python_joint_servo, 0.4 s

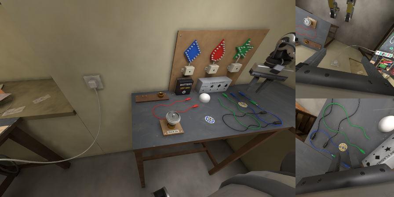R joints 122 88 -111 62 -94 100 -157, 320 -664 959, 0 1 -100, 76 65 0, 28. L joints 160 14 -132 66 155 -109 36, 382 132 1285, 0 0 -100, 0 100 0, 110. Torso joints 359. Base. Head -20 40. Camera 120 -29 1241, 72 -26 -64, -34 -94 0
right.servo_j([2.124, 1.544, -1.938, 1.085, -1.642, 1.746, -2.746])
right.gripper.move(0.028)
left.servo_j([2.799, 0.250, -2.306, 1.151, 2.699, -1.899, 0.630])
left.gripper.move(0.110)
torso.move(0.359)
base.move(0.000, 0.000, 0.000)
head.move(-0.348, 0.698)

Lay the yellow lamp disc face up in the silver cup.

right.servo_j([1.965, 1.524, -2.010, 0.996, -1.533, 1.544, -2.758])
left.servo_j([2.800, 0.251, -2.306, 1.152, 2.699, -1.899, 0.630])
head.move(-0.347, 0.697)
